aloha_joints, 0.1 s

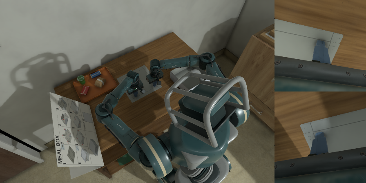R joints 88 25 -96 84 -92 82 -120, 512 -95 13, 1 1 -100, 2 100 1, 0. L joints 90 19 -101 80 -88 80 -120, 511 62 13, 0 0 -100, 1 100 0, 0. Torso joints 299. Base. Camera -115 317 1075, 51 -22 -83, -50 -86 -8
[1.578, 0.326, -1.757, 1.392, -1.534, 1.395, -2.087, 0.00, 1.528, 0.433, -1.681, 1.459, -1.603, 1.428, -2.091, 0.00, 0.299, 0.000, 0.000, 0.000]

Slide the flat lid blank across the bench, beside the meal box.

[1.573, 0.323, -1.760, 1.388, -1.532, 1.398, -2.094, 0.00, 1.523, 0.432, -1.683, 1.457, -1.601, 1.428, -2.093, 0.01, 0.299, 0.000, 0.000, 0.000]
